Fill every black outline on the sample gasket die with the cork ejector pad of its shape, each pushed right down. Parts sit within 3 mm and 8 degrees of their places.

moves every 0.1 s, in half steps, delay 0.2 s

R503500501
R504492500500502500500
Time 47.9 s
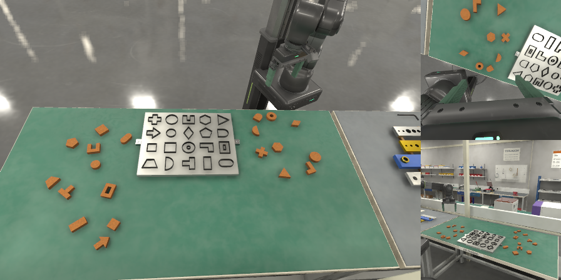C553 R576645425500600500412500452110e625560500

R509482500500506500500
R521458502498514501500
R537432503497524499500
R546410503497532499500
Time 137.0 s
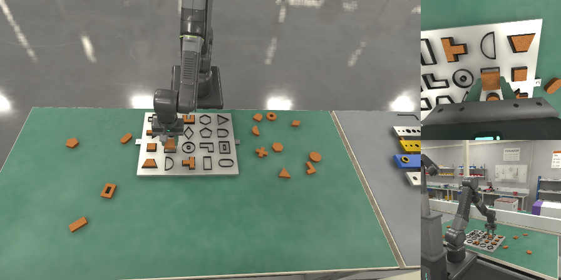C553 R476702390499600500400499495039e497569442

R500510500
R501514502
R501514502
R501512502
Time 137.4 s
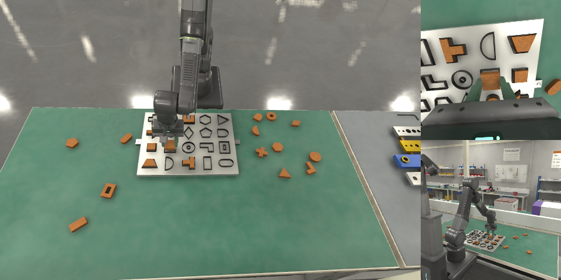C553 R476704390499600500400499495039e497570441

R501508502
R501508502500500500510
R501508502500500500508
hold
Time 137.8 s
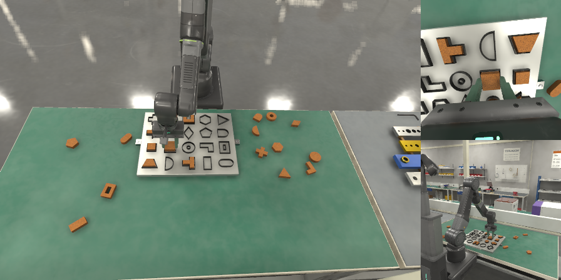C553 R476705390499600500400499495039e496571439

hold
R501500502
R501486502
R501476502
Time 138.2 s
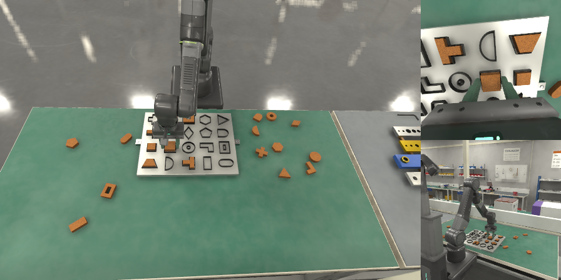C553 R476707390499600501400499495047e496571438

R501478502
R499488503
R499494503
hold
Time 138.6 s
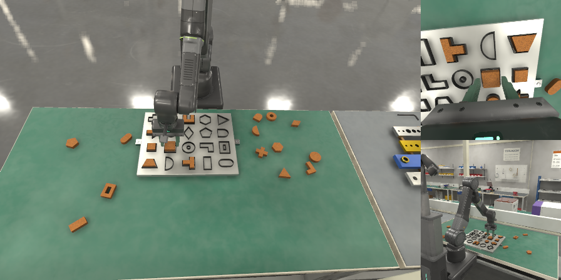C553 R476703390499600500400499495047e497570441

hold
R500500500499500498472
hold
hold
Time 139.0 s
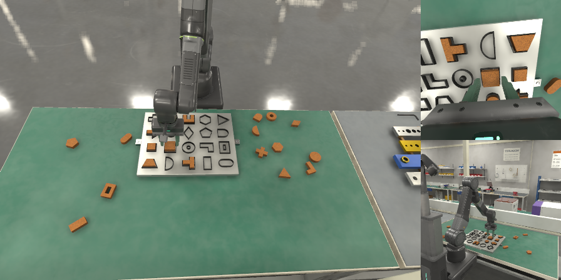C553 R476703390500600500400500495047e497570442

hold
hold
hold
R501500502
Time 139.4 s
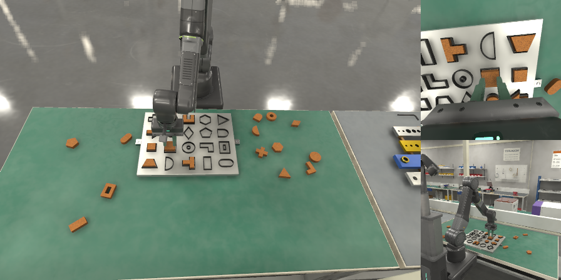C553 R476703390500600500400500495025e496570441

R501508502
R501514502
R501516502
R501516502
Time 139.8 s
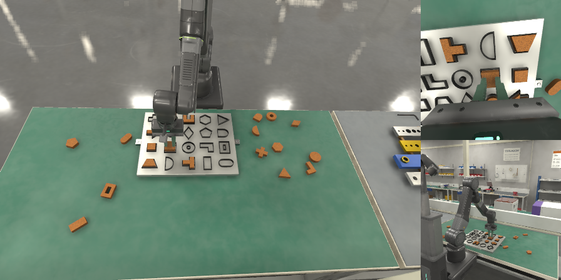C553 R476704390500600500400500495019e496570441

R501522502
R501526502
R501530502
R501534502
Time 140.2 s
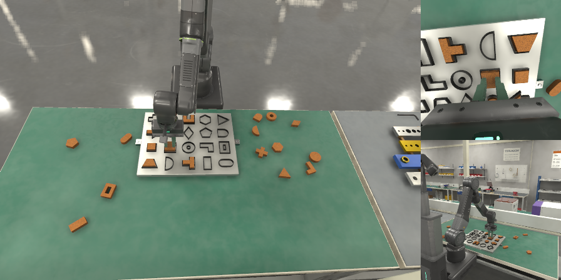C553 R476705390500600500400500495019e496570440

R501532502
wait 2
R501520502
R499508503500502500521
R493490503500504500500
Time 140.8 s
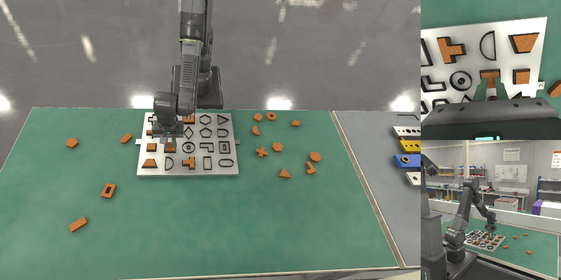C553 R476706390500600500400500495019e496571438

R481472506500508500500
R455466512500518500500
R432476520500526500500
R417488520500532500500
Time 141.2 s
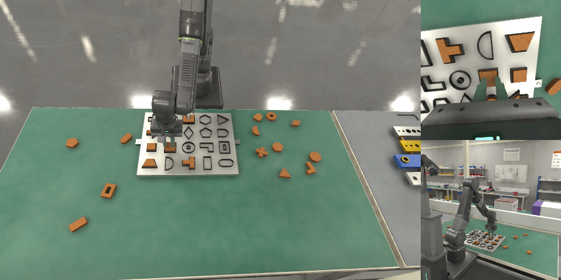C553 R475704391500600500400500497019e496570441

R411496523500534500500
R410500524501536502500
R410500524501536502500
R411500523499536503500
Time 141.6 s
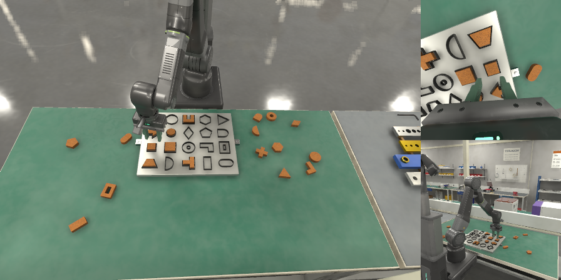C553 R458700395501600500402501520040e488569444

R416502523500534500500
R430502519500528500500
R445504514501522502500
R467504509501514502500
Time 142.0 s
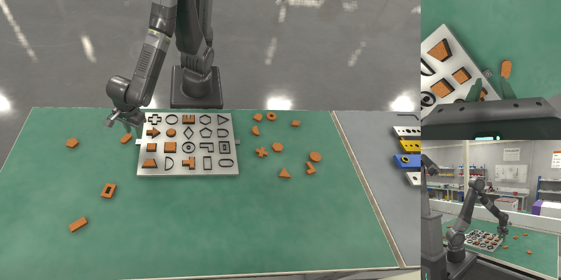C553 R438700400500600500411500545040e479571444

R483504506
R495500502499502503500
hold
R503498501500500500500
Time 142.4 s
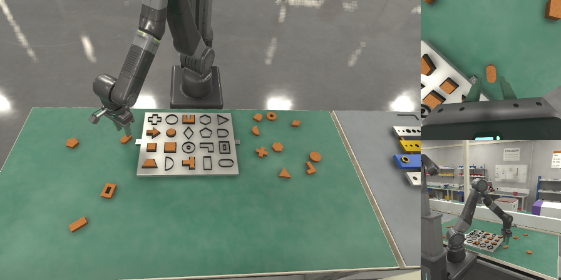C553 R430701402500600500417500555040e474572443

hold
hold
hold
hold
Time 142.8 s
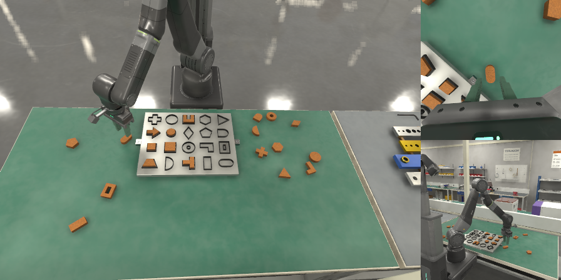C553 R429701402500600500417500555040e474572443

hold
R504498500
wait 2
R501500502
hold
R501502502
R503508501
